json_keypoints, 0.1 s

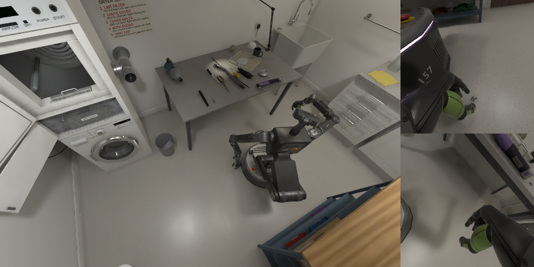R 401 -259 690, -19 -14 -97, 82 52 -23, 15, tips 15 26 124, 15 69 126, 6 44 75, -10 40 66, -21 39 60. L 11 363 104, -16 46 -88, 79 59 17, 14, tips 16 -26 124, 15 -68 125, 6 -43 74, -10 -40 66, -22 -39 60. Base. Camera -634 855 1965, 53 -5 -85, -7 -100 1
{"right": {"points": [424.0, -242.4, 806.7, 386.8, -267.6, 694.1, 415.6, -249.6, 686.0], "thumb": [14.5, 26.4, 124.3], "index": [14.9, 69.1, 126.2], "middle": [6.5, 43.7, 74.6], "ring": [-9.9, 40.2, 66.2], "little": [-21.1, 39.4, 59.8]}, "left": {"points": [29.9, 308.7, 209.2, 24.7, 373.6, 107.0, -2.5, 353.3, 101.3], "thumb": [15.6, -25.9, 124.4], "index": [15.4, -67.5, 125.1], "middle": [6.4, -43.1, 74.1], "ring": [-9.5, -40.5, 65.5], "little": [-21.7, -39.1, 59.7]}, "base": [0.0, 0.0, 0.000]}

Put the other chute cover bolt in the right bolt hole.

{"right": {"points": [424.0, -242.4, 806.7, 386.7, -267.7, 694.1, 415.7, -249.6, 685.9], "thumb": [14.4, 25.7, 124.3], "index": [14.7, 69.0, 126.2], "middle": [6.4, 43.7, 74.7], "ring": [-10.0, 40.2, 66.1], "little": [-21.7, 39.2, 59.2]}, "left": {"points": [25.0, 307.4, 187.7, 18.7, 372.3, 85.5, -8.2, 351.5, 79.7], "index": [15.3, -67.2, 125.1], "middle": [6.3, -43.2, 74.3], "ring": [-9.6, -40.4, 65.0], "little": [-21.6, -39.1, 59.7]}, "base": [-0.3, 0.1, 0.000]}
